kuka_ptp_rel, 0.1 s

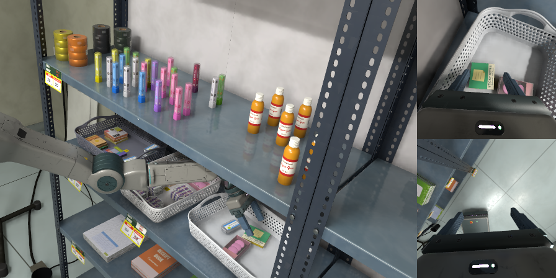R joints 48 0 68 0 -116 0, 725 -240 65, 0 0 -100, 0 -100 0, 110. L joints 61 10 33 30 -65 136, 905 294 61, 53 -32 -79, -52 -86 0, 78. Torso joints 858. Camera 621 -659 908, 9 86 -49, 99 -4 11

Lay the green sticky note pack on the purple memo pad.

R: PTP_REL {A1 0.07, A2 -0.01, A3 -0.03, A4 0.00, A5 -0.04, A6 0.00}
L: PTP_REL {A1 0.14, A2 0.02, A3 0.74, A4 -0.17, A5 -0.78, A6 0.43}
SET_torso({t1 -6.6})
